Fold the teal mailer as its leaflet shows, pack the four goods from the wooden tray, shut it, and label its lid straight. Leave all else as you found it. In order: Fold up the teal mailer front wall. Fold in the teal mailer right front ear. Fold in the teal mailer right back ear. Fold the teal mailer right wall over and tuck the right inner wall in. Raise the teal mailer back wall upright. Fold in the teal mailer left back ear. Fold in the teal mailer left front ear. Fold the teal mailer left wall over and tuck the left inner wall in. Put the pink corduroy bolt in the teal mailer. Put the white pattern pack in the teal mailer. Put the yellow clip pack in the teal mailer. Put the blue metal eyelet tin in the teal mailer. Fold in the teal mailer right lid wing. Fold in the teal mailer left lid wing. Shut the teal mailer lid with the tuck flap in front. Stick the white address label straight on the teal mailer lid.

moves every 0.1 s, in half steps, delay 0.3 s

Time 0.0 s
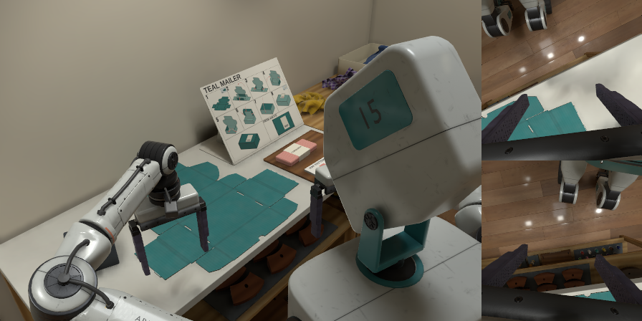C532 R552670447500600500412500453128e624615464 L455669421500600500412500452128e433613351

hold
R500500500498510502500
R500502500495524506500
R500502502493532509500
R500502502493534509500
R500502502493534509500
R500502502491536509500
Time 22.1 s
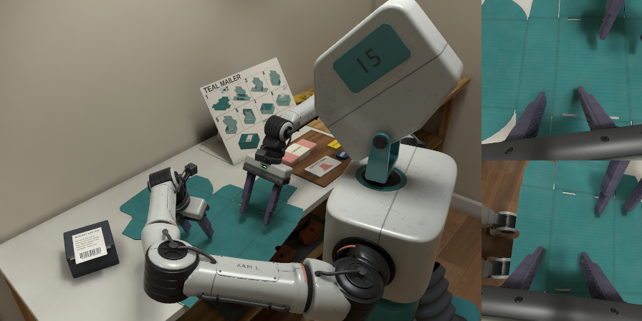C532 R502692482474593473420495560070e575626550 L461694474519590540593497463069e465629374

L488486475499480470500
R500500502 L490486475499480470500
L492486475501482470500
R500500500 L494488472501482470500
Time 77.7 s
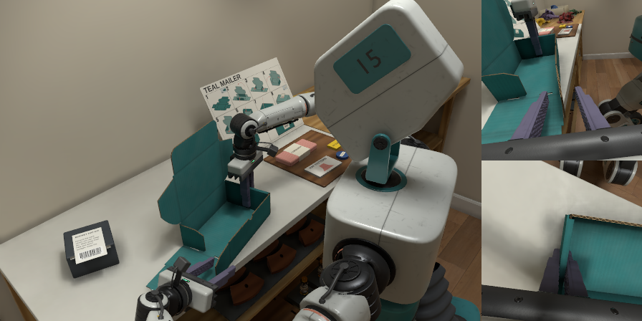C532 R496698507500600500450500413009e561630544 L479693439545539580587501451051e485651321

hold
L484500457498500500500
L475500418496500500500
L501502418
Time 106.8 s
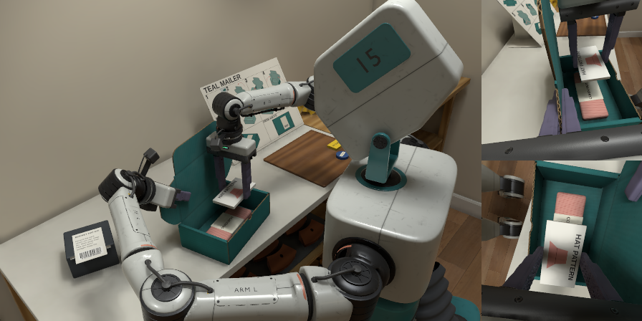C532 R485675489501600500413501550069e549618531 L455665477539561569587500450003e464637366

R500568500
R500538502500500502513
R500516500
hold
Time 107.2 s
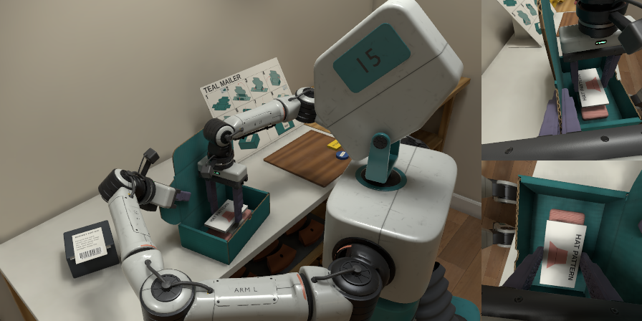C532 R480691482501600500413501550069e541625525 L455665477539561569587500450003e464637366

hold
hold
hold
hold
hold
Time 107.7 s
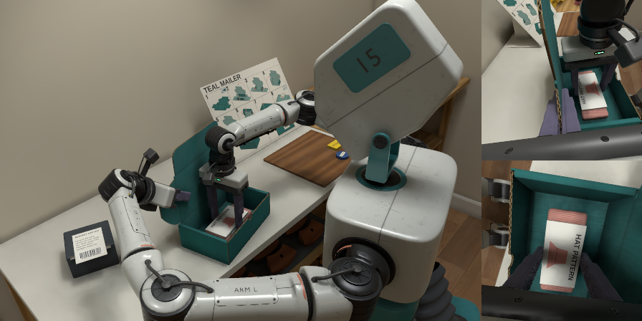C532 R480694482500600500413500550069e541627526 L455665477539561569587500450003e464637366

R500492502
R505456508
R512418517
R525414534498500500500
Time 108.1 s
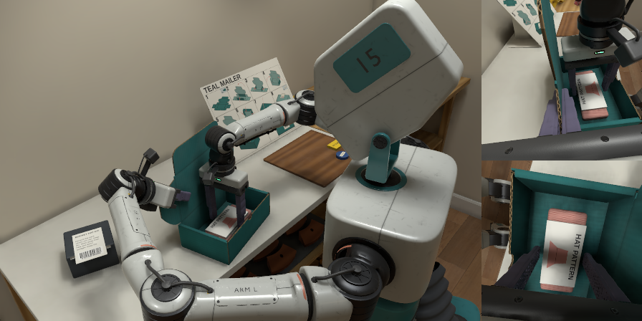C532 R480694482500600500413500550082e541627526 L455665477539561569587500450003e464637366

R541432551498502500500
R554462566498504500500e565482553
R563486575498504500500
R567498580498506500500
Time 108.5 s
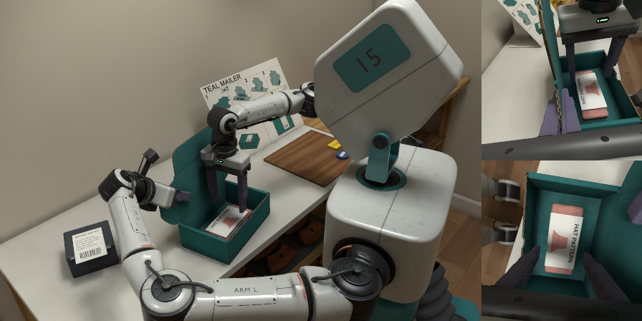C532 R483680487499600500413500550082e546621529 L455665477539561569587500450003e464637366

R565500579496506502497
R565500579496504502500
R567500578498504500500
R567502578498506500497
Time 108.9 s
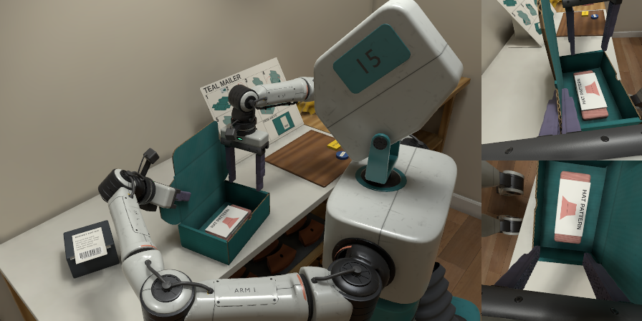C532 R497675503498600498415499553082e562620542 L455665477539561569587500450003e464638366

R567502578498506500500e587516527
R567504576498504500497e586516521
R569506574498504500500
R569508576498506500497
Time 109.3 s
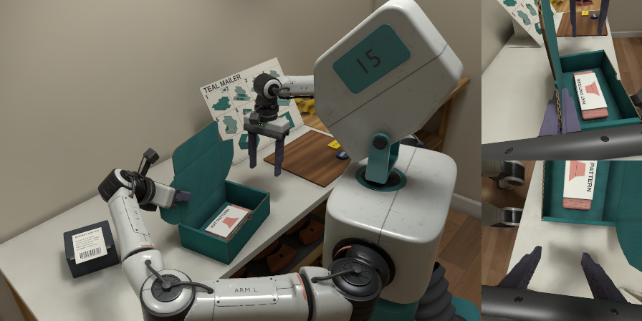C532 R512675520495600495418499557076e582625552 L455665477539561569587500450003e464638366

R569508576498506500500
R569508574498504500497
R571508574498504500500
R571508574498506502497
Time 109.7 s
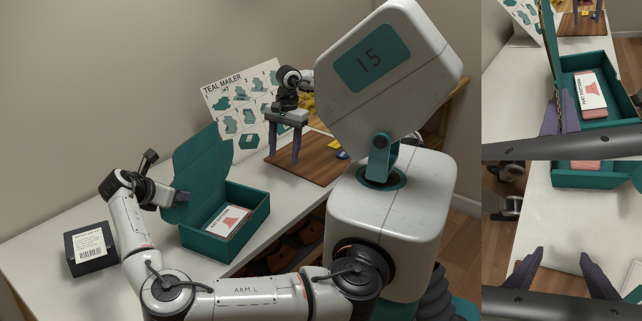C532 R527676537494600493420499560070e602630555 L455665477539561569587500450003e464637366

R571508574498506502500
R569508574498506500497
R569508574498504500500
R569508576498504500500
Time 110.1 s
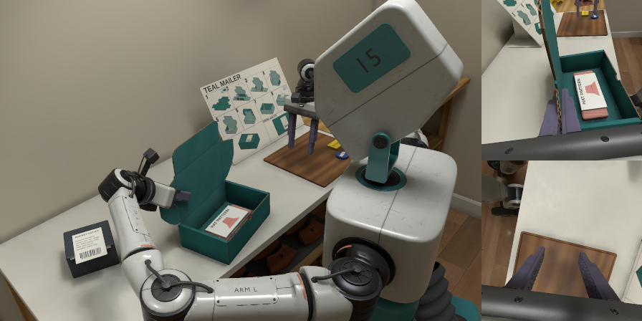C532 R543678554492599491422499563064e619636554 L455665477539561569587500450003e464638366

R571508576498506502500
R571508574498506502500
R569508574498506500500
R569508574498504500500
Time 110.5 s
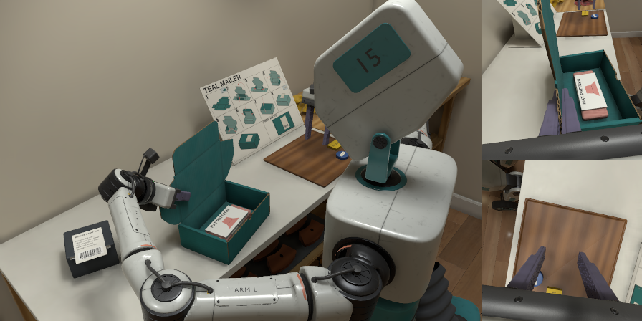C532 R558679571490599489424500565061e629641551 L455665477539561569587500450003e464638366

R564508569500504500500
R540504543500504500500
hold
hold
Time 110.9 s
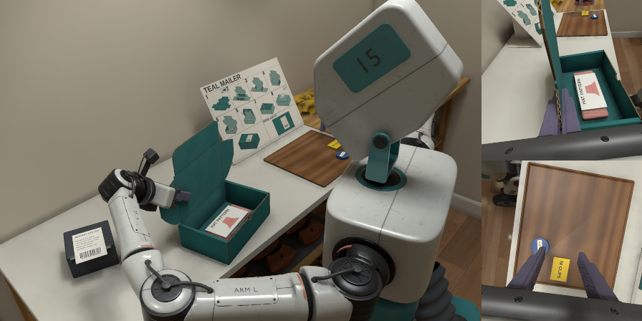C532 R574681587488598487427500568061e634642549 L455665477539561569587500450003e464637366

R498500500
R500504502502500500497
R501528508
R503552514500502500500
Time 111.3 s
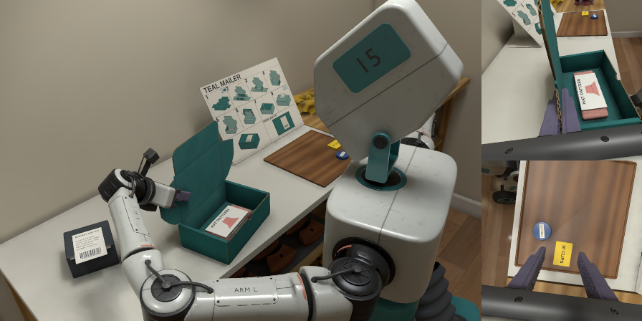C532 R580682593488598487428500570061e634642549 L455665477539561569587500450003e464638366

R503564512
R503562506
R500548502500500500497
R500532500
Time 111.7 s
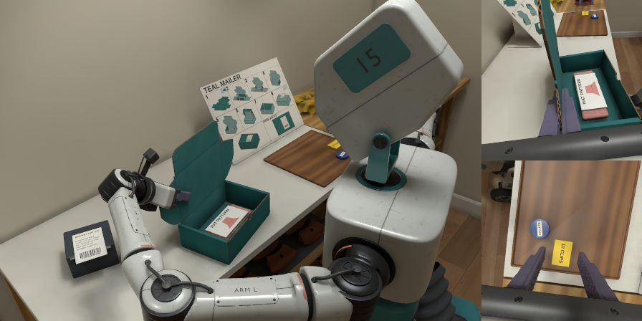C532 R580688594488598487429500570061e635643549 L455665477539561569587500450003e464638366

R500516500500500500497
hold
hold
R500498500500500502497
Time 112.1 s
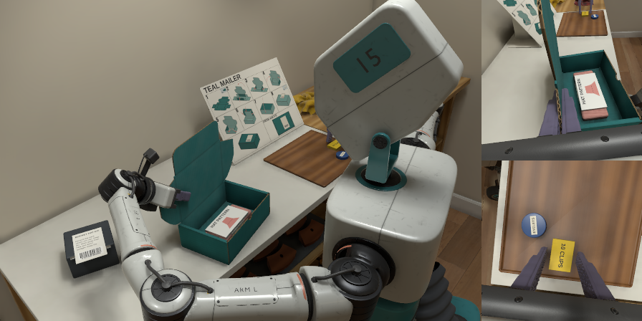C532 R580699595488598487429501570055e637644548 L455665477539561569587500450003e464638366

hold
R500500500500500500497
hold
R500500500500500500497
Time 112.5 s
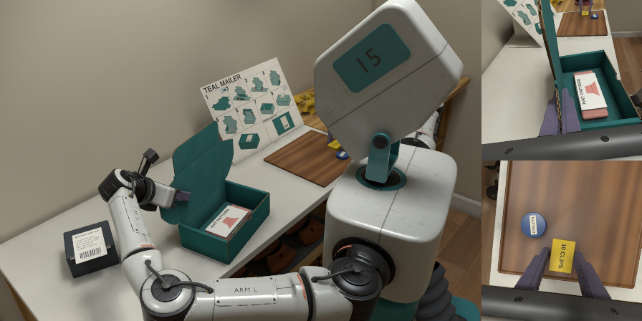C532 R580699595488598487429500570049e637644548 L455665477539561569587500450003e464638366

hold
R500500500500500500497
hold
R500500500500500500497
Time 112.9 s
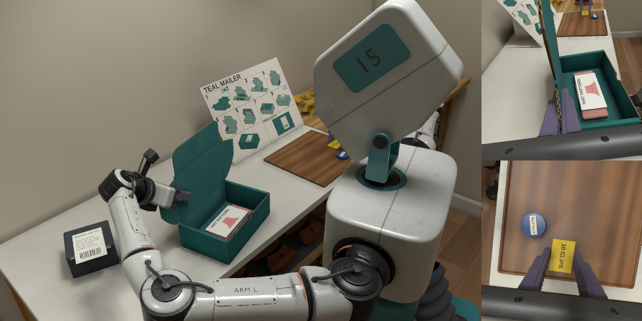C532 R580699595488598487429500570043e637644548 L455665477539561569587500450003e464638366

hold
R500494500
R500456500
R496416496
R486404477
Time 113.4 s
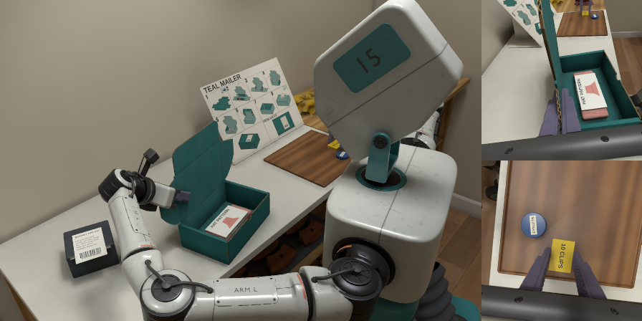C532 R580699595487598487429500570041e637644548 L455665477539561569587500450003e464638366

R481416464
R486450475
R495486492500500498500
hold
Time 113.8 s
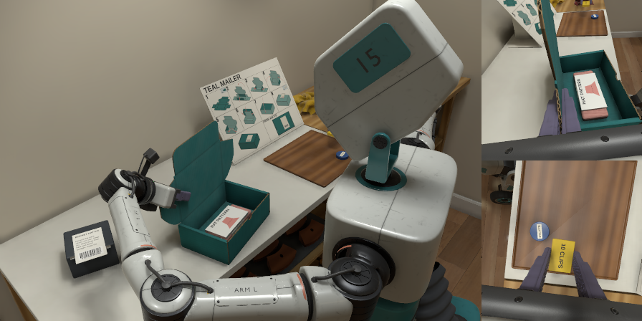C532 R578682592487598487429500570041e635643549 L455665477539561569587500450003e464638366

hold
R467498469500496500500
R436494437500492500500
R425494428500490500500
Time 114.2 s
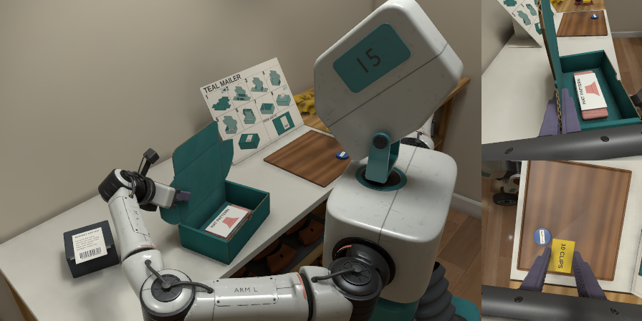C532 R577678590488599488429500570041e634642549 L455665477539561569587500450003e464638366

R425494428498490502500
R425494428498490502500
R425494428500490500500e463488511
R425494428500490500500e459480512
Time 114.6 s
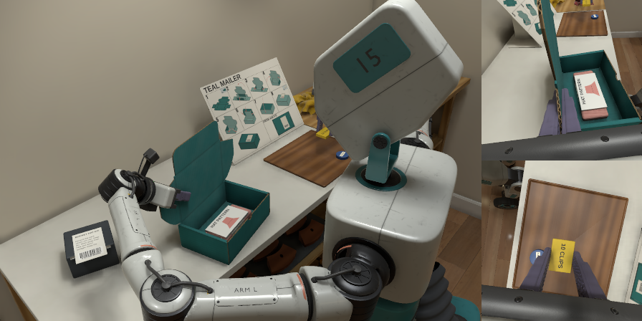C532 R564677577489599487425500566041e631642551 L455665477539561569587500450003e464638366

R425494428498492500500e453482512
R425494428498492500500
R428496430498490502500
R428494430498490502500
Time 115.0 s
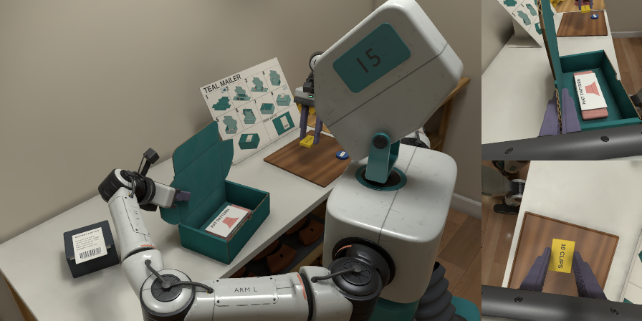C532 R547676561490599487420500560041e623639553 L455665477539561569587500450003e464638366

R427494428498490500500
R427496426500490500500
R431498426500492502500
R435498421e431478492
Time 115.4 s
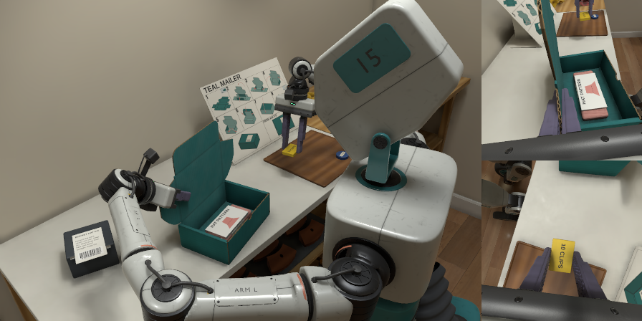C532 R531674545491599485416501554041e609635556 L455665477539561569587500450003e464638366

R437498419
R437498419
R439500419
R439500419
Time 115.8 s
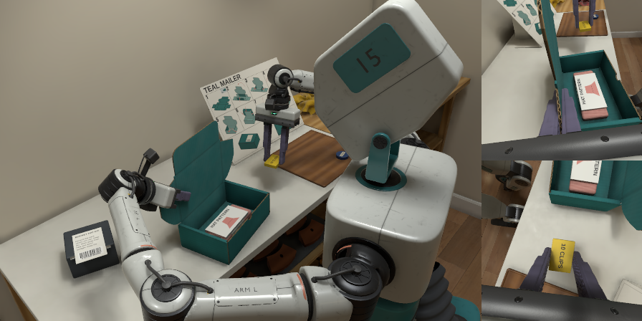C532 R516674528492599485414500550041e593631555 L455665477539561569587500450003e464638366

R439500419
R439500419500498500500
R439500419e426482456
R439500417
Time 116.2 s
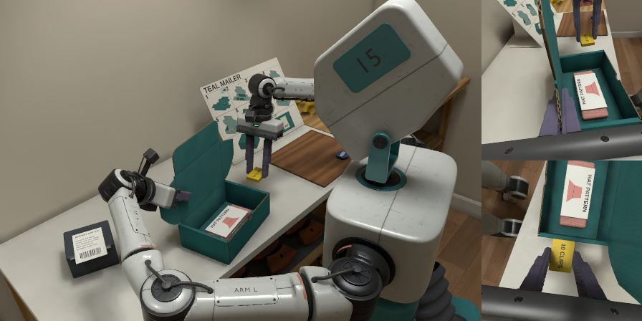C532 R502674510492599485414500550041e575628551 L455665477539561569587500450003e464638366

R439500419
R441512421
R446530428
R461558449
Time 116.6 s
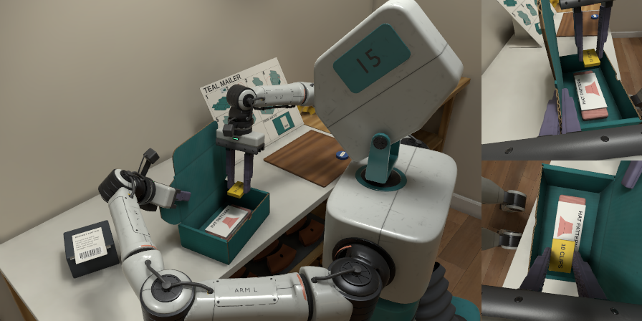C532 R488674491492599485413501550041e558625541 L455665477539561569587500450003e464638366

R479580472
R491566489
R498538498498500502513
R500516502
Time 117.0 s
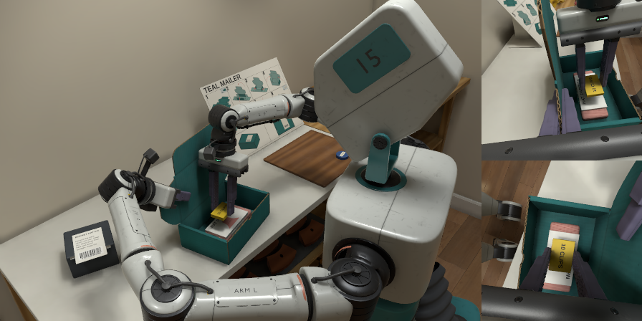C532 R478683478492599485413501550041e545627530 L455665477539561569587500450003e464638366

hold
hold
hold
hold
